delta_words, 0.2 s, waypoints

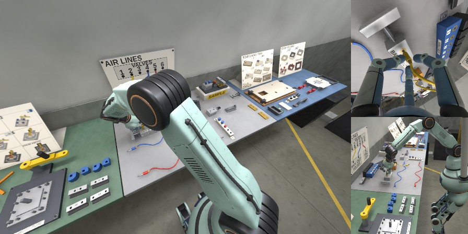R -214 575 454, 23 88 42, 44 -48 76, 22, tips 0 -19 147, 16 9 146, -16 9 147. Base. Head -25 48. Camera 1521, 0 74 67, 100 0 0

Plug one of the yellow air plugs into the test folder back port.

R right 1 near 1 open 1t500500500i500501500m500500500 E501500
